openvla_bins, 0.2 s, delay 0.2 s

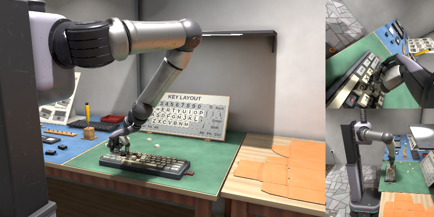R -159 167 1040, 1 98 22, -90 -9 44, 10, tips 14 23 91, 14 55 92, 5 36 62, -9 34 55. Base. Camera 421, -1 -97 -22

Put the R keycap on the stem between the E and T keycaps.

128 121 137 128 132 129 39 128 127 128 128 129 128 128 128 128 128 128 128 128 128 128
